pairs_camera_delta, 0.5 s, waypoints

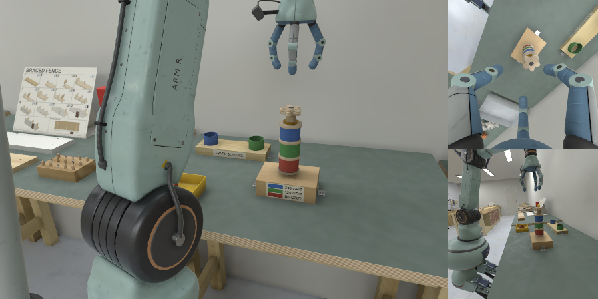R 162 -196 713, 5 91 40, 27 -40 87, 76, tips 0 -46 146, 40 23 146, -40 23 146. Base. Camera 458, -5 -92 -40

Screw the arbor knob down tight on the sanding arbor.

done
